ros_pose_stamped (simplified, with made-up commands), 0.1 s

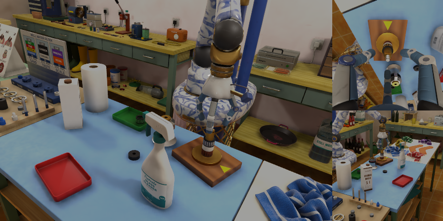R 429 217 151, 0 0 -100, 70 -72 0, 65, tips 0 -40 147, 35 21 147, -36 20 147. Base. Camera 1020 428 502, -75 -48 -47, -56 82 6
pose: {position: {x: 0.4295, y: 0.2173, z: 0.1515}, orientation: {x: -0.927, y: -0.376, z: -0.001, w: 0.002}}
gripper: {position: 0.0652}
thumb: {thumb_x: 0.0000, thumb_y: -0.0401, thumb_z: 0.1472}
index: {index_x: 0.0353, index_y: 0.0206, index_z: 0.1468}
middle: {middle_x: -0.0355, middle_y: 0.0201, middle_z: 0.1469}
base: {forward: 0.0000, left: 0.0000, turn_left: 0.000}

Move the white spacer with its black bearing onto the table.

pose: {position: {x: 0.4302, y: 0.2171, z: 0.1226}, orientation: {x: -0.927, y: -0.376, z: -0.002, w: 0.002}}
gripper: {position: 0.0542}
thumb: {thumb_x: 0.0000, thumb_y: -0.0327, thumb_z: 0.1451}
index: {index_x: 0.0259, index_y: 0.0152, index_z: 0.1443}
middle: {middle_x: -0.0261, middle_y: 0.0152, middle_z: 0.1443}
base: {forward: -0.0001, left: 0.0002, turn_left: 0.000}
